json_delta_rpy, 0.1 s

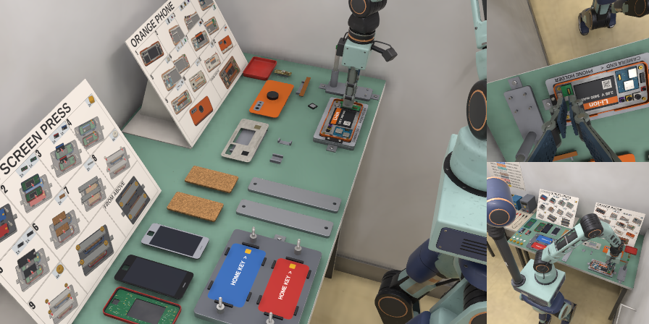R 352 -357 40, 3 -2 -100, 0 100 -2, 7. Base. Camera 177 984 933, 25 -72 -64, -94 -34 2

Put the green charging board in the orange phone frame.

{"arm": {"grip": 0.03}}
